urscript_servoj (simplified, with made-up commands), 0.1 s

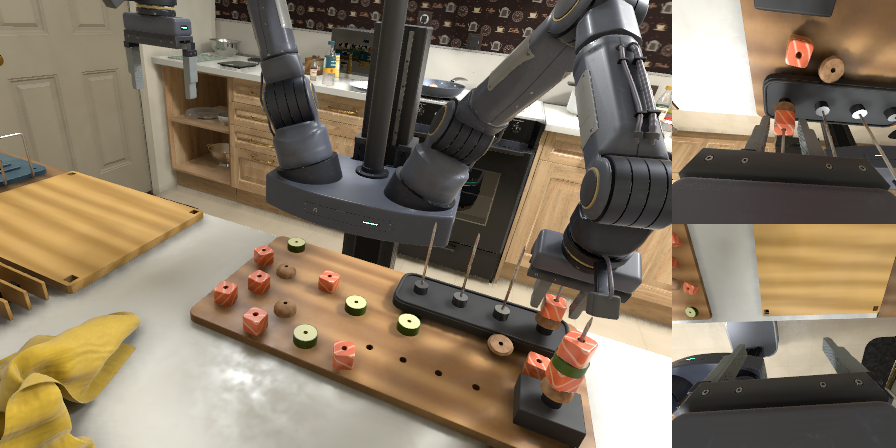R joints -18 -7 -23 103 -23 83 -2, 331 -338 262, 0 0 -100, 0 -100 0, 110. L joints 16 37 -3 80 -25 83 -10, 429 392 84, -41 2 -91, -6 -100 0, 39. Torso joints 522. Base. Camera 976 228 421, -85 -26 -46, -34 94 9
right: servoj([-0.3140, -0.1261, -0.3934, 1.7912, -0.4009, 1.4493, -0.0309])
right: rq_move(0)
left: servoj([0.2823, 0.6378, -0.0489, 1.3881, -0.4391, 1.4436, -0.1815])
left: rq_move(164)
set_torso([0.522])
set_base([0.000, 0.000, 0.0000])

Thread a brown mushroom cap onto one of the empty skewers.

left: servoj([0.2675, 0.6738, -0.0401, 1.2939, -0.4286, 1.4850, -0.1916])
